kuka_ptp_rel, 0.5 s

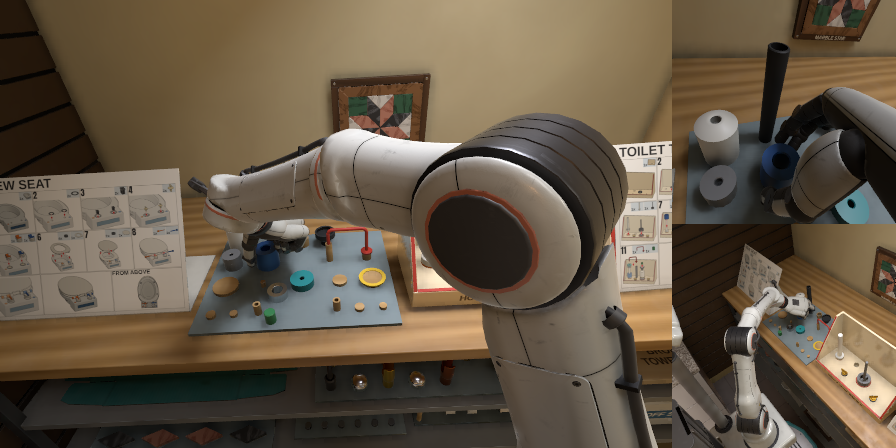R joints -44 19 96 -62 55 102, 626 395 53, 23 32 -92, 80 -60 -1, 64, tips 21 24 177, 34 110 179, 9 109 178, -14 57 93, -30 56 85. Torso joints 357. Base. Camera -14 215 531, 84 1 -54, -2 -100 -5

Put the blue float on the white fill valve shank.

PTP_REL {A1 0.04, A2 -0.01, A3 -0.01, A4 0.03, A5 -0.01, A6 -0.06}
GRIP(48.5)
SET_thumb({thumb_x 0.1, thumb_y 7.6, thumb_z -0.7})
SET_index({index_x 0.0, index_y -11.7, index_z 0.0})
SET_middle({middle_x 0.0, middle_y -8.1, middle_z 0.5})
